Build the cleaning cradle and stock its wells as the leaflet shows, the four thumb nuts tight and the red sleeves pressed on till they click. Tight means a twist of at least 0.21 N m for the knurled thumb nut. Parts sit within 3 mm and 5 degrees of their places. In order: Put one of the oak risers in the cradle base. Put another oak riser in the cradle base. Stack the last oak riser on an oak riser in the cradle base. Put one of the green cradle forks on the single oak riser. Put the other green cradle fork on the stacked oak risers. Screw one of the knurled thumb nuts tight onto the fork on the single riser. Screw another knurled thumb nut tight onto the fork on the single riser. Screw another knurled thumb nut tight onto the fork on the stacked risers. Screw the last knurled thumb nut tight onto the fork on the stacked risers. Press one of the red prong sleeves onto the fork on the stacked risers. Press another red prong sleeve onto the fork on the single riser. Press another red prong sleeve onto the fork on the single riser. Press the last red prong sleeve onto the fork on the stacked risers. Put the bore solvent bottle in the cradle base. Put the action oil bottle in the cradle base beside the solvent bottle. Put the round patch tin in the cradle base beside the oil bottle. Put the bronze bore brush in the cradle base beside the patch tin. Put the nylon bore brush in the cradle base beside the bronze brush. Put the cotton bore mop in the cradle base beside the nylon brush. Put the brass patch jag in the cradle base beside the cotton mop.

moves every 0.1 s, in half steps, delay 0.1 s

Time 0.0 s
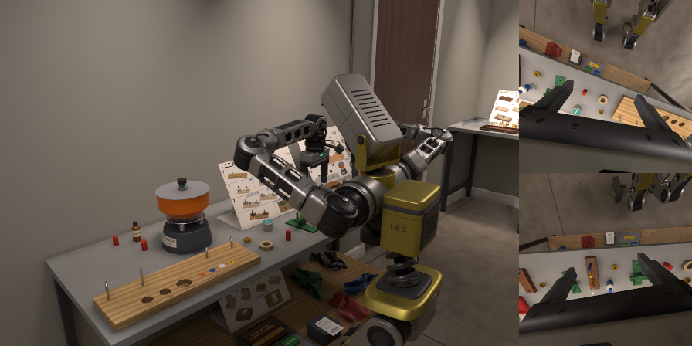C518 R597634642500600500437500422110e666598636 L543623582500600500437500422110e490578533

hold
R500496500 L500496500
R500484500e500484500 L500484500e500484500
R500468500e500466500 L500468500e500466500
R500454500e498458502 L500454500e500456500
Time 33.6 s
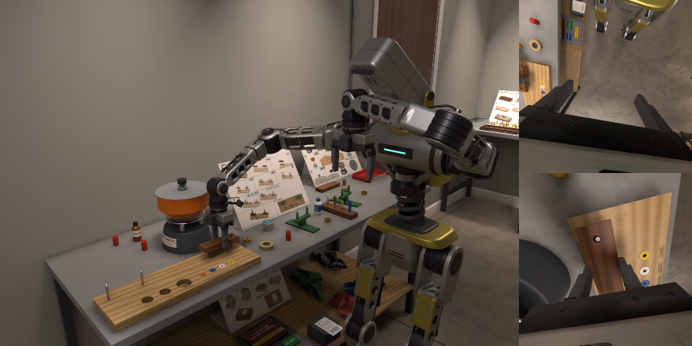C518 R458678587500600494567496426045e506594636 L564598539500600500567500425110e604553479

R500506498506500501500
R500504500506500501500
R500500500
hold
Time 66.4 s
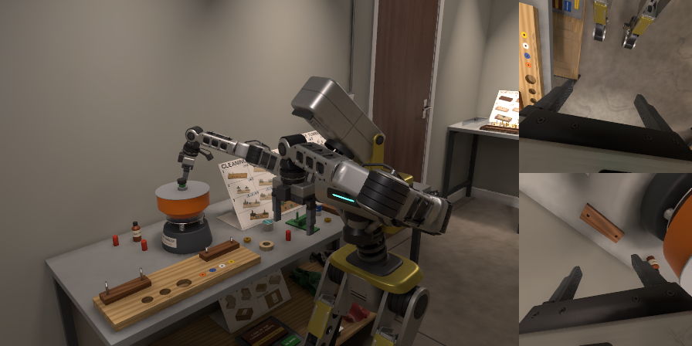C518 R412644670470595509508512401089e494608638 L519620501500600500567500426110e559575441

Re506478501
Re506476501
Re504474499
Re504470497
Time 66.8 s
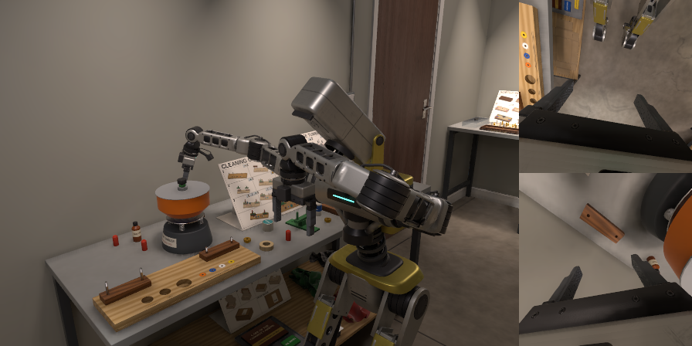C518 R413644670470595509507512401089e495603639 L519620501500600500567500426110e559575441

Re502474498
Re501472496
Re499470494
Re499474494
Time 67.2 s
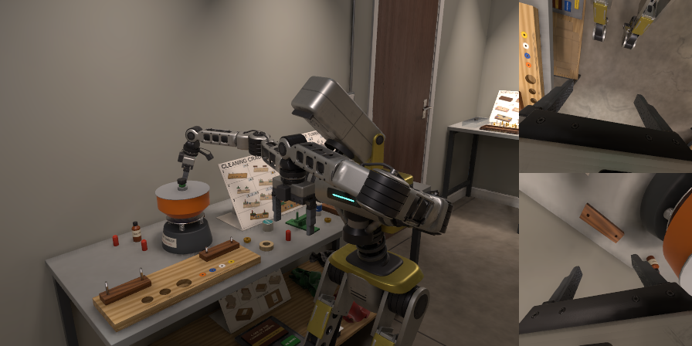C518 R413645670470595509507512401089e496595637 L519621501500600500567500426110e559575441

Re499472492
Re497474490
Re495476491
Re495478491
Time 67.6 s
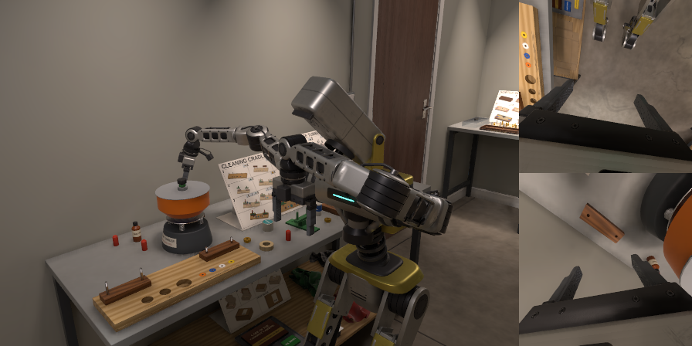C518 R413645670470595509507512401089e495590636 L519621501500600500567500426110e559575441

hold
hold
hold
R500518500
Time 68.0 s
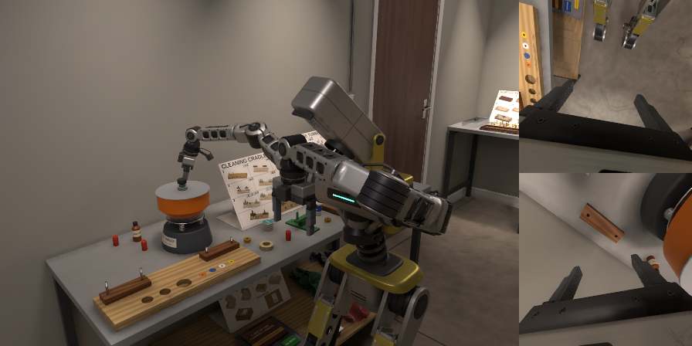C518 R413644670470595509507512401089e494588635 L519620501500600500567500426110e559575441

R500536500
R500556498
R500566500
R500572500
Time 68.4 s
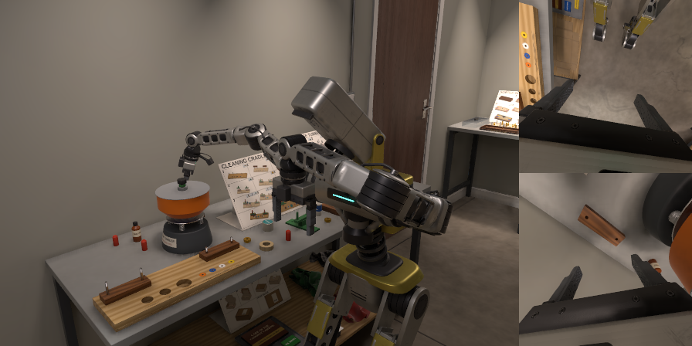C518 R413652670470595509507512401089e494590636 L519620501500600500567500426110e559575441

R500572500
R500570500
R500566500
R500558500
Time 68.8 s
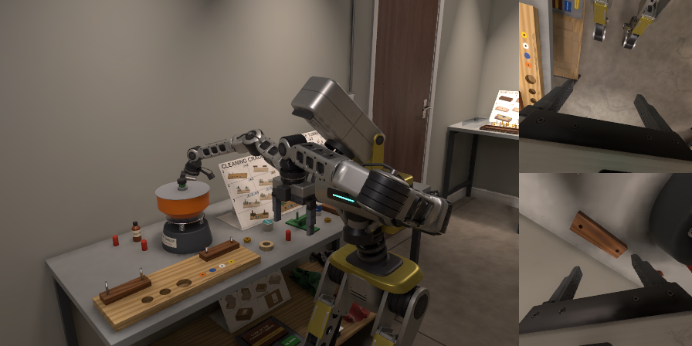C518 R412667670470595509507512401089e492596636 L519620501500600500567500426110e559575441

R500548500
R500532500
R500520500
R500510500
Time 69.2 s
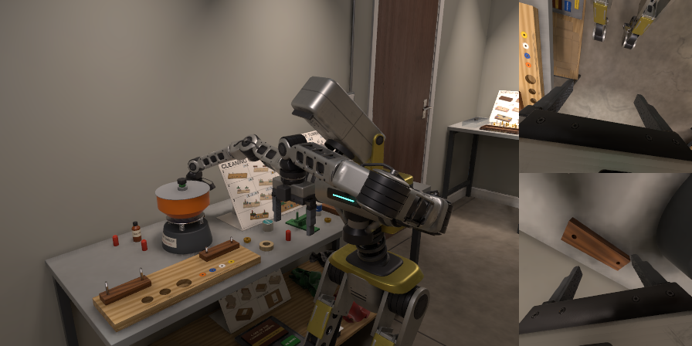C518 R412678670470595509507512401089e489601635 L519620501500600500567500426110e559575441

hold
hold
R497518505500498500500
R491538509
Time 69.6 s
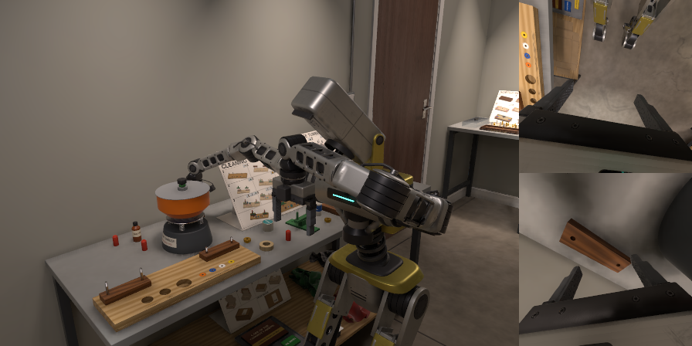C518 R412679670470595509508512401089e488602634 L519620501500600500567500426110e559575441

R487542508500498500500
R489536506
R493528505
R494520503
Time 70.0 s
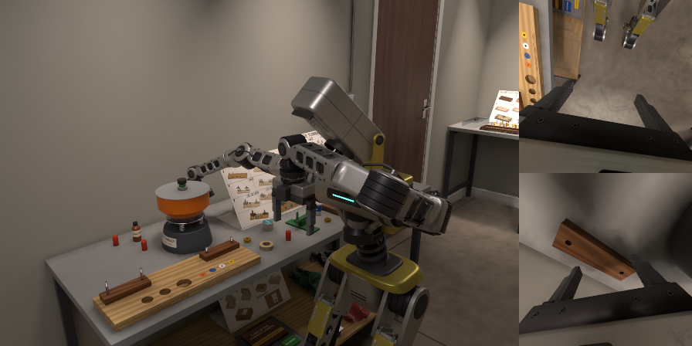C518 R410688672470595509509512401089e482609630 L519620501500600500567500426110e559575441

hold
R498502500
hold
R500500500500498500460
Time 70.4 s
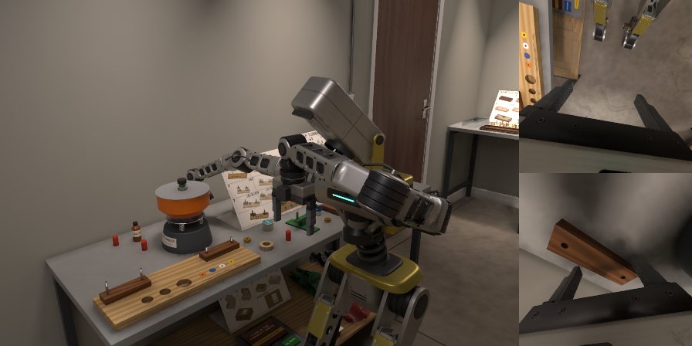C518 R409690672470595509509512401089e481611629 L519620501500600500567500426110e559575441

R500500502500500500460
R502500502500500500460
R500502498500500500460
R500502498500500500490
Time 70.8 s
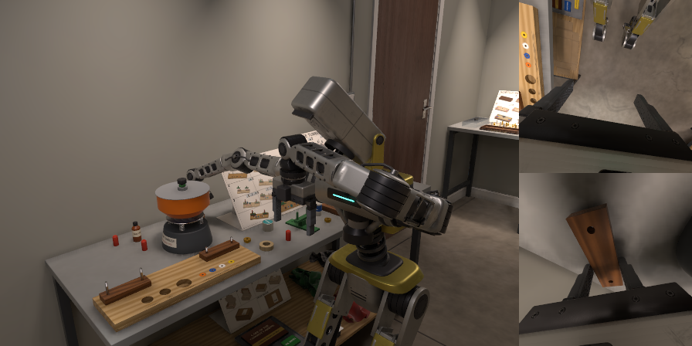C518 R409690672470595509509512401046e481611629 L519620501500600500567500426110e559575441

R500502500500500500490
R500502500500500500490
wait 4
R500484500
R500464500
